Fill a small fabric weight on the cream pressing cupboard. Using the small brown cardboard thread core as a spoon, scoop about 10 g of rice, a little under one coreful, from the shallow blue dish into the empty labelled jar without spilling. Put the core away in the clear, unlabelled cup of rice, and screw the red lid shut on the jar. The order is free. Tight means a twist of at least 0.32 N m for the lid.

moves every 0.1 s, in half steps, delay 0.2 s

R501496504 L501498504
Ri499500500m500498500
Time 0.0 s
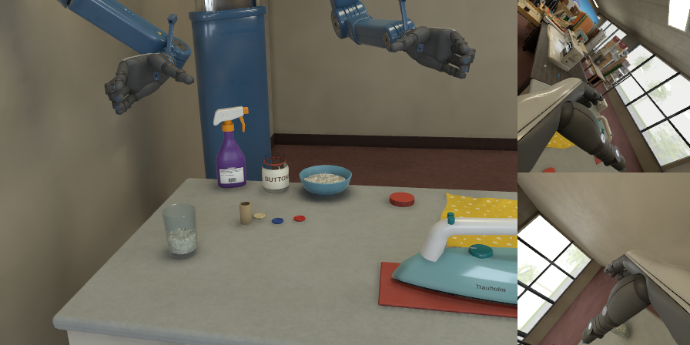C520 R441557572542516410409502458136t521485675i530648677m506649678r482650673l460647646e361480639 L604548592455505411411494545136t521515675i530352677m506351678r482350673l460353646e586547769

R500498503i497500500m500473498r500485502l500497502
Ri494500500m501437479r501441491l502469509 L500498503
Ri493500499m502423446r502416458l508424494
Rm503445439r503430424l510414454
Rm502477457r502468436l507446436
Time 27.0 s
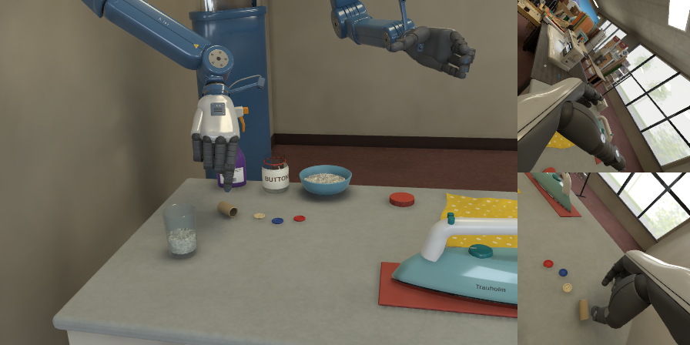C520 R480615566494600501500501400035t521527676i521606678m509562605r486557594l470556585e391489616 L604548591455505411411494545136t521515675i530352677m506351678r482350673l460353646e586547769

R504504513501540507500e548530493
R503506511503540509500e551528490
R503508511503540509500
R504506513504540510500
R503506514504540510500
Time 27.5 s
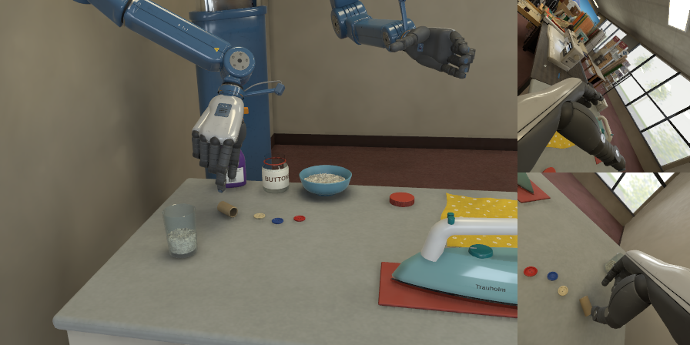C520 R479616568490599504468501405035t521527676i521606678m509562605r486557594l470556585e399495616 L604548592455505411411494545136t521515675i530352677m506351678r482350673l460353646e586547769

R503508514505540509500
R503508514505542509500
R501508513505542509500e557526496
R503508514504540510500e558516491
R503506511503536509500e554514493
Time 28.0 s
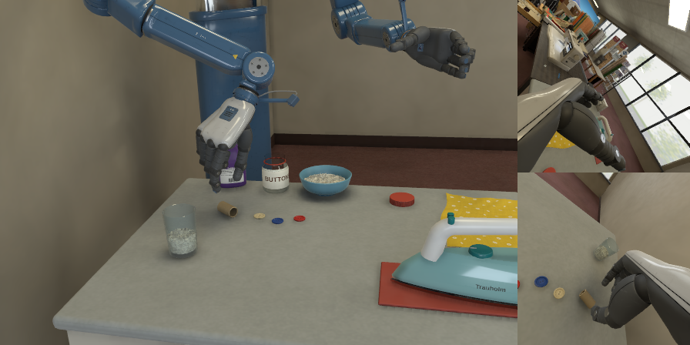C520 R479618571487598513436501423035t521527676i521606678m509562605r486557594l470556585e409503616 L604548592455505411411494545136t521515675i530352677m506351678r482350673l460353646e586547769

R503502509503524506500
hold
hold
R499518499500502500500t500501501i500498500
R497536494500506500500t500504501i500496500
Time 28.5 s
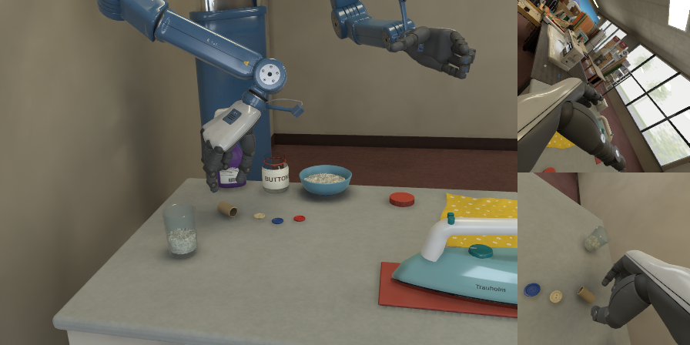C520 R479620573486597518421500438035t521527676i521606678m509562605r486557594l470556585e417506616 L604548591455505411411494545136t521515675i530352677m506351678r482350673l460353646e586547769

R496548496500508500500t500505500i500496500
R497544494499508501500t500506499i500494499m500500499r500500499l500500499
R499540499499506501500t500502500i500498500m500500501l500499500
R500532500t500499500
R500526503t501508499i501491499m500500499r500501498l501500499
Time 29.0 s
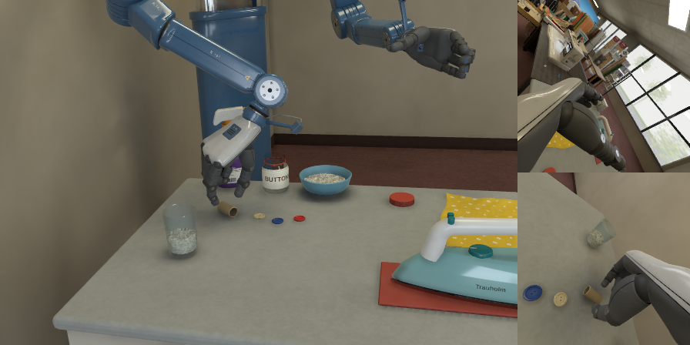C520 R478631571486597519418500443026t521533676i522600678m509561605r486557594l470556584e424511618 L604549591455505411411494545136t521515675i530352677m506351678r482350673l460353646e586547769

R499522501t500501500i499499500m500501500r500501500l501500500e521508502
R500514503t500503500i500497500e517504498
Rt499498501i499503501r500500501l500500501
hold
hold
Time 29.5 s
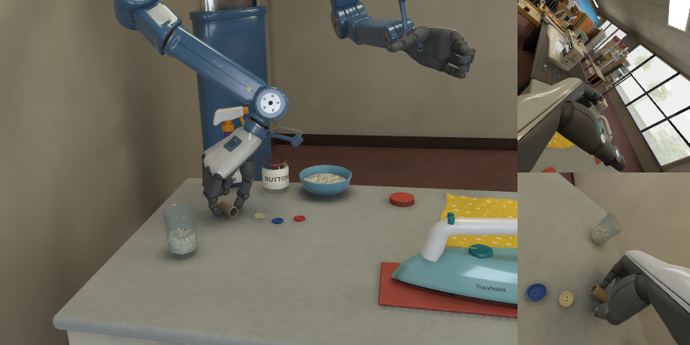C520 R478636572487597519418500443023t522535676i522598678m509562605r486557593l470555584e426513619 L604548592455505411411494545136t521515675i530352677m506351678r482350673l460353646e586547769

hold
R500496500t500505500i500495500
R501496499t500507500i500493500
R501496499i500493500
Rt500505500i500493500
Rt500505500i500493500
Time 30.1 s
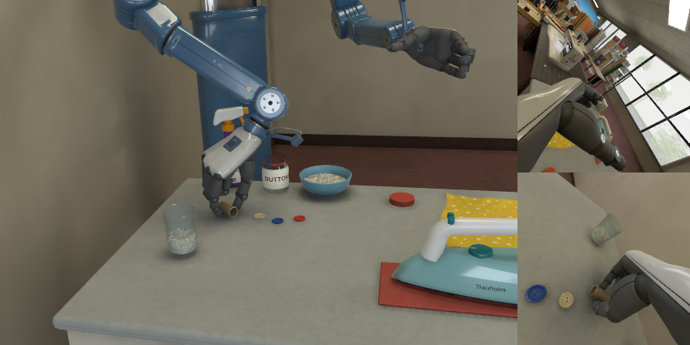C520 R478636571487597519418500443015t521541677i522593679m509562605r486557594l470555585e427512618 L604548592455505411411494545136t521515675i530352677m506351678r482350673l460353646e586548769

Rt500505500i501492500
Rt500504499i501493498
R500496503t501513496i502485495m500500496r500500497l501501497
R500486503t502523492i503477491r500500496l501501496
R500476503t503527491i504476491m500500495r500500496
